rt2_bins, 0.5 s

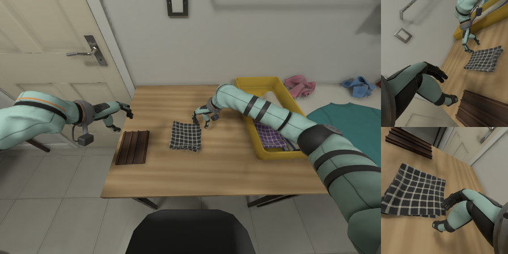R 531 -48 38, -20 -4 -98, 57 81 -15, 38, tips 12 14 104, 18 65 105, 3 66 105. L 431 224 182, 15 -9 -99, -85 50 -17, 44, tips 13 -11 105, 18 -67 105, 3 -68 105. Base. Head 0 46. Camera 144 1 548, 59 0 -81, 0 -100 0

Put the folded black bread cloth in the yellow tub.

0 117 164 146 130 107 183 110 128 126 128 128 131 128 128 130 128 128 128 128 128 128 128 115 128 128 128 128 128 128 128 128 128 128 128 128 128 128
